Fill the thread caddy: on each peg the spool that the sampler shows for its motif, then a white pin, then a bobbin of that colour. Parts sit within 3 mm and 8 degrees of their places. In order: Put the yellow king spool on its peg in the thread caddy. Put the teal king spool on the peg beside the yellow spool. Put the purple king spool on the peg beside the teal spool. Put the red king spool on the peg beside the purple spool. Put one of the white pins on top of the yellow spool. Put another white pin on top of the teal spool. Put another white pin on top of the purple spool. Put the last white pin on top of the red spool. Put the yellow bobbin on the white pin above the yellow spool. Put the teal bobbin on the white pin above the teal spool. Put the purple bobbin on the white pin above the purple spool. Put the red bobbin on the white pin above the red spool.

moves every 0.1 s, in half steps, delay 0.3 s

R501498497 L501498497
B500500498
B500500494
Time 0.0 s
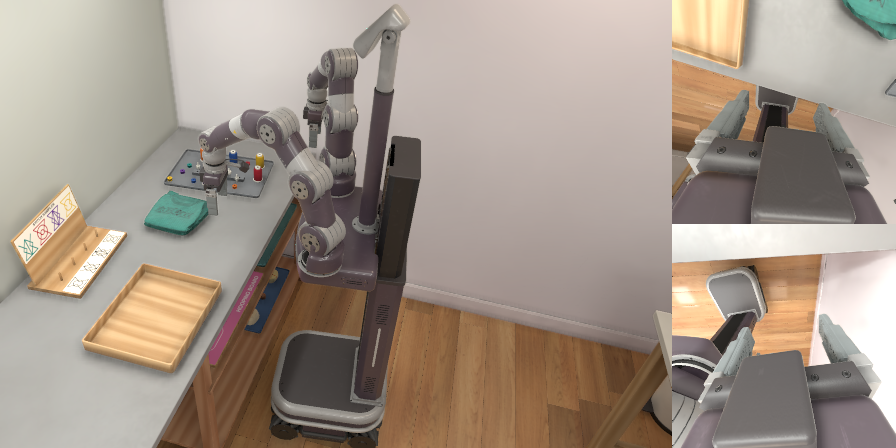C539 R497763702501600500511500599094e514664649 L423766601500600500512500599094e474676567

B500501487
B500501481
B499502474
B499502468
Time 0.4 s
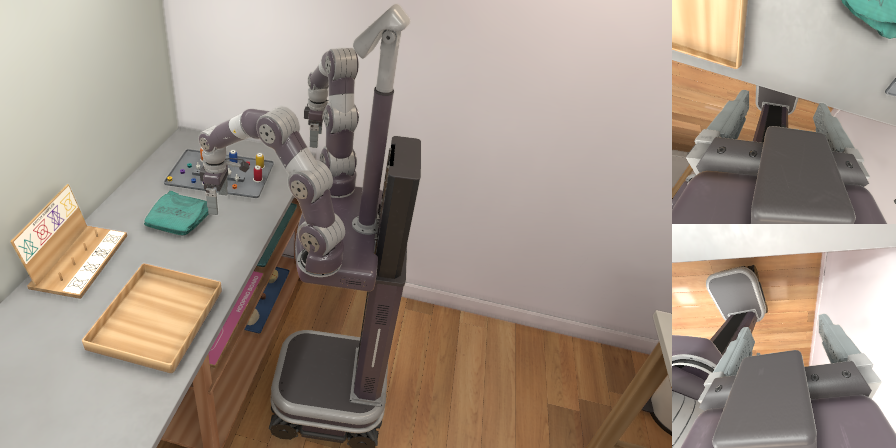C539 R499763702501600499513501599094e515664649 L423766603500600500514500599094e473676568

B499503462
B500503456
B499503450
B499503445
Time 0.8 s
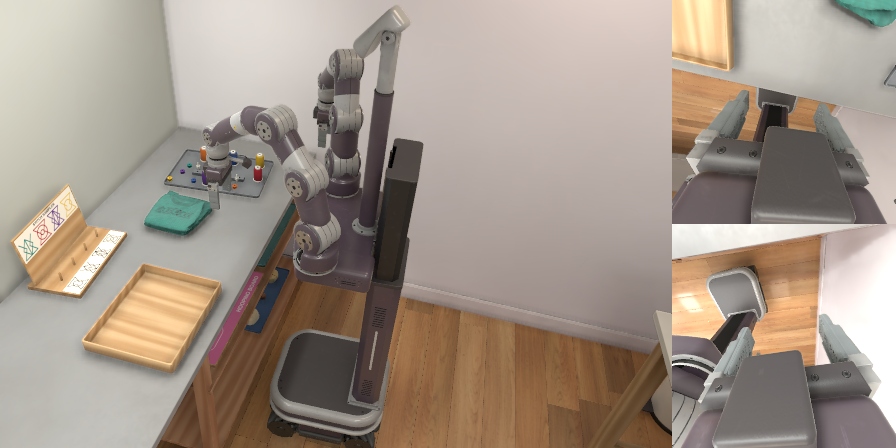C539 R510763703501600499522501597094e521664649 L425766612500600500523500597094e471676572

B499504441
B499504436
B499504432
B499504428
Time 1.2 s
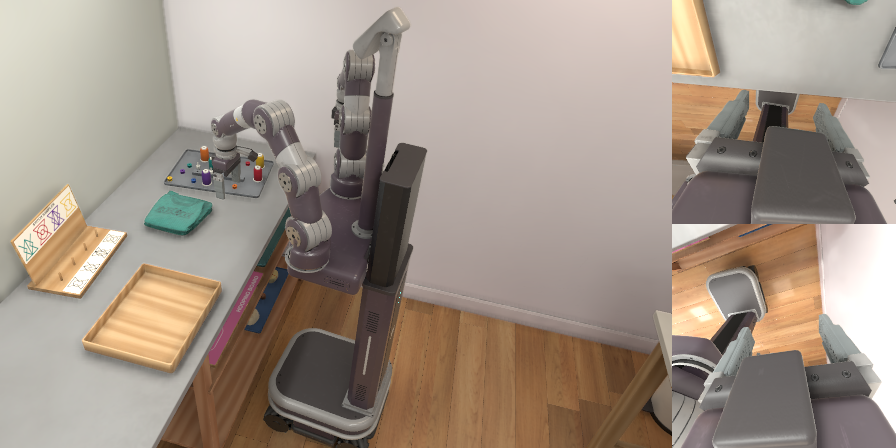C539 R525763703500600499536501593094e527664648 L429766624500600500536500593094e470676578

B499505425
B499505421
B499505419
B499505417
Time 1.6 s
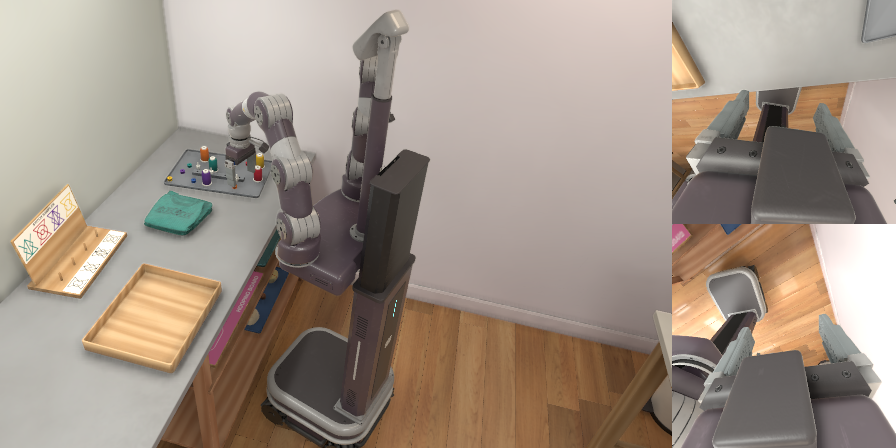C539 R549763699500600499554501584094e539664645 L438766642500600500554500584094e468676588

B499506416
B499506415
B499505414
B499505414
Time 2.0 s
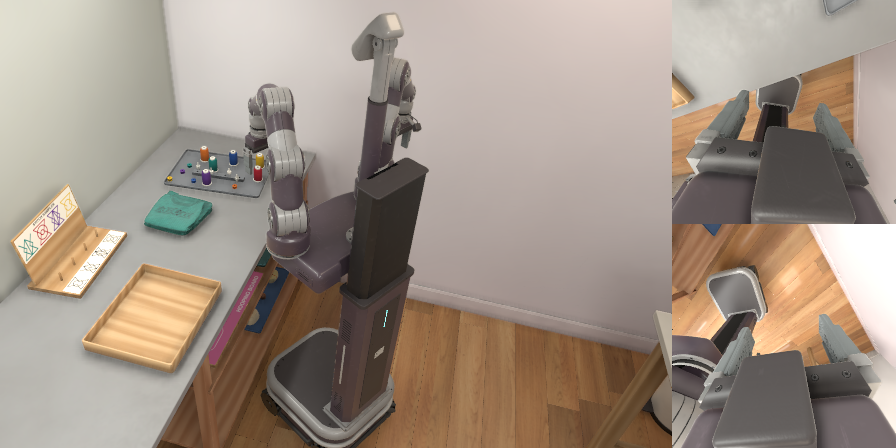C539 R578763686500600499575501566094e555664635 L456766661500600500575500566094e470676602

B499505414
B498505415
B498505417
B499506419
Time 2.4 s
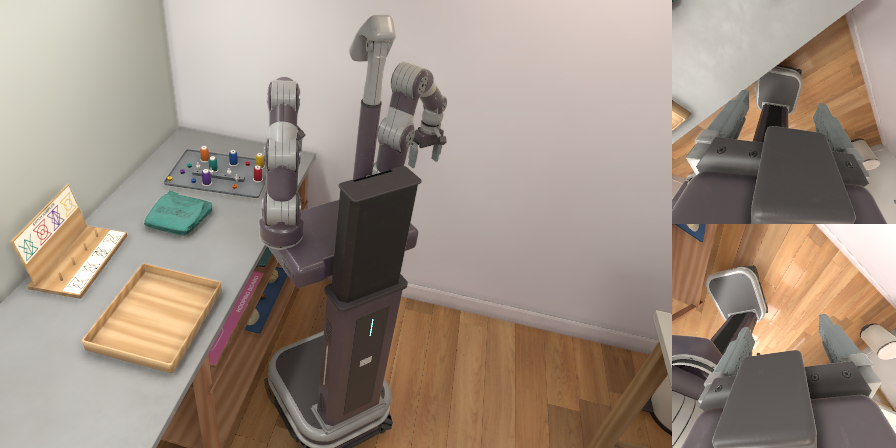C539 R600763668500600499589501545094e565664624 L476766675500600500590500544094e475676614

B499506422
B499505425
B499504428
B499504431
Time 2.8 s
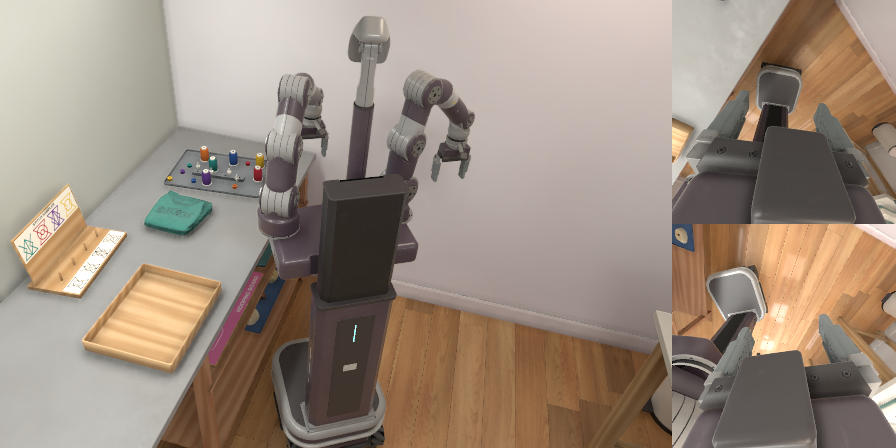C539 R615763648499600499597501524094e571664615 L495766681500600500597500524094e480676621

B499504435
B499504440
B499503446
B499503451
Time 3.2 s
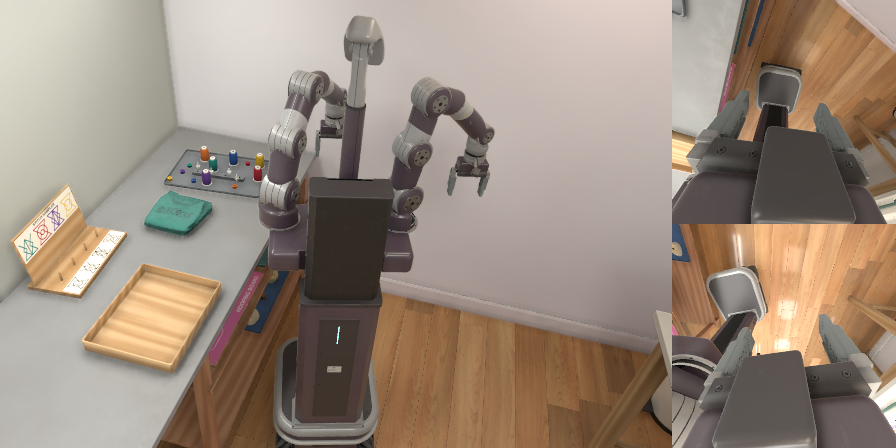C539 R625763626499600499600501503094e575664602 L515766684500600500600500503094e488676628

B500503456
B500503461
B500502468
B499501474
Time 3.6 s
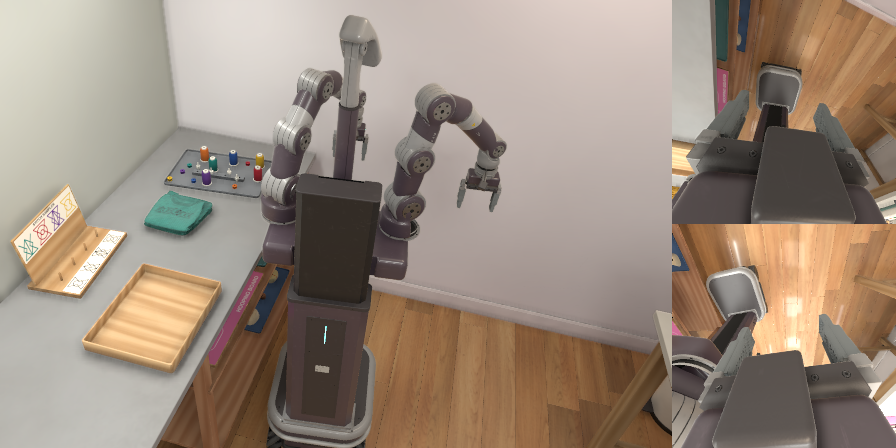C539 R630763606499600499599501486094e576664591 L532766683500600500599500485094e496676633

B499501480
B500501487
B500501494
hold
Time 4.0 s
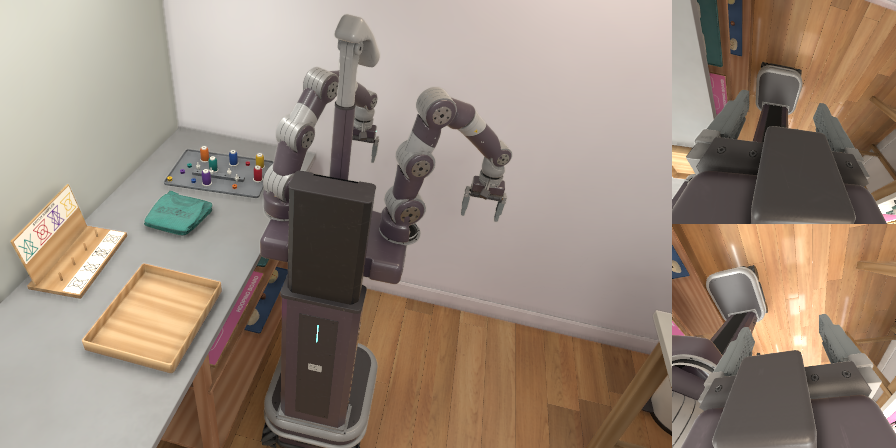C539 R631763598499600499598501478094e576664587 L539766682500600500598500478094e500676635

hold
hold
hold
E507500
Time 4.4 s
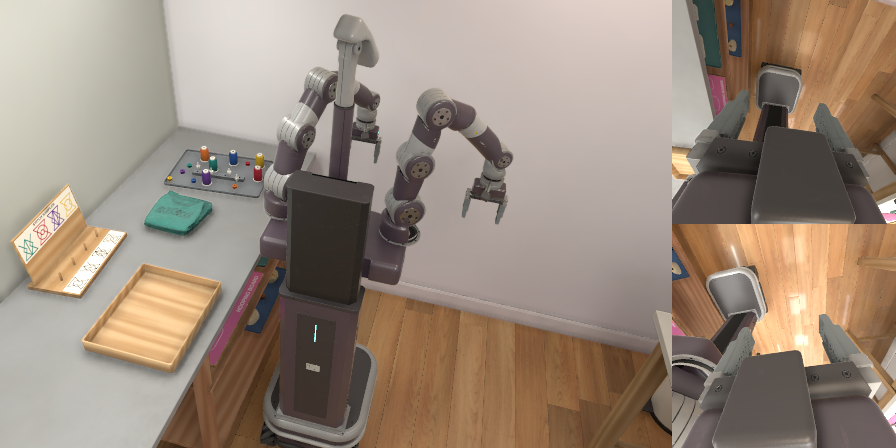C539 R631763596499600499597500477094e576664585 L540766681500600500597500476094e501676635

E526501
E554502
E586504
E614505
E638506
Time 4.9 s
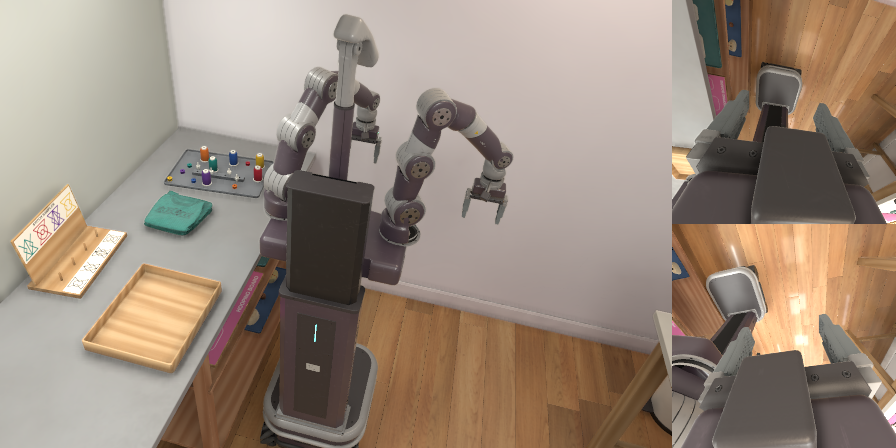C539 R631763596499600499597501477094e576664585 L540766681500600500597500476094e500676635

E654506
E662507
E661507
E652507
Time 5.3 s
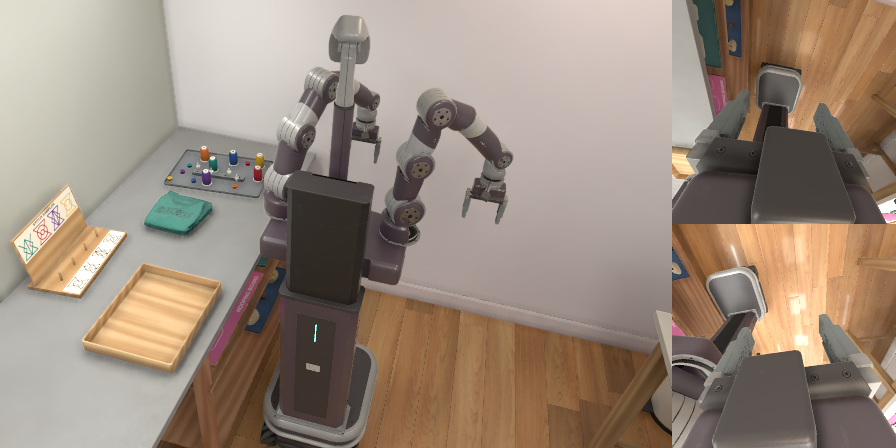C539 R631763596499600499597501477094e576664585 L540766681500600500597500476094e500676635

E635506
E611505
E581503
E548502
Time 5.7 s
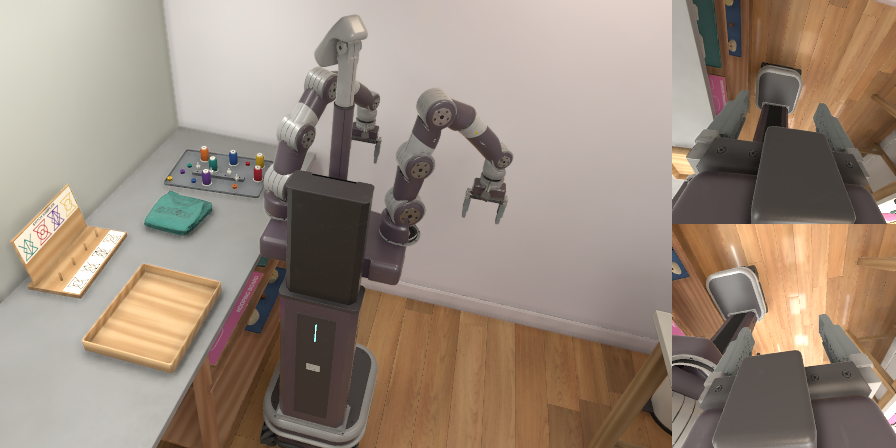C539 R631763596499600499597501477094e576664585 L540766681500600500597500476094e500676635

hold
hold
hold
hold
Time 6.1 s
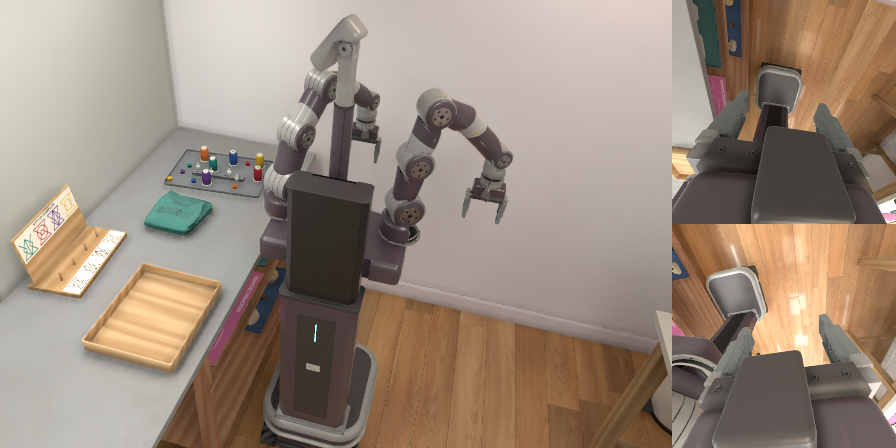C539 R631763596499600499597501477094e576664585 L540766681500600500597500476094e500676635

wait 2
B500501500
B501510500
B501524500
B502535500
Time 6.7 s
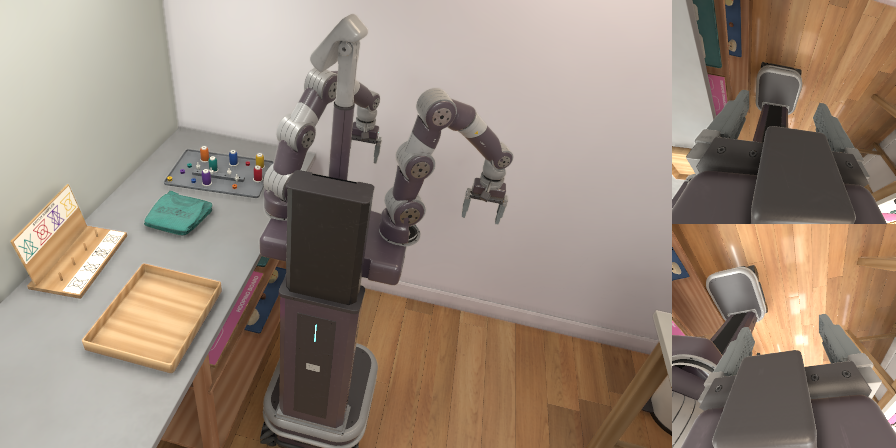C539 R631763596499600499597501477094e576664585 L540766681500600500597500476094e500676635

B502535500
B502525500
hold
hold
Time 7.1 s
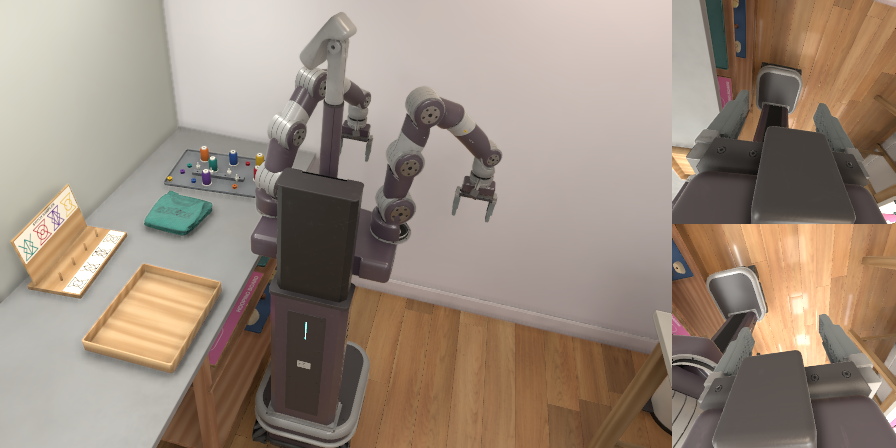C539 R618763600500600499597500477094e563664589 L527766685501600500597499476094e488676639

hold
hold
hold
hold
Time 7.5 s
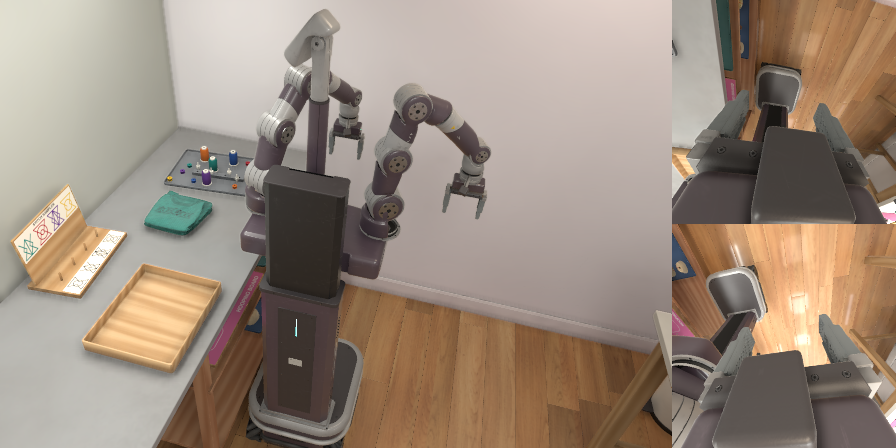C539 R618764600499600499597501477094e562664590 L527766685500600500597500476094e486676640

hold
hold
hold
hold
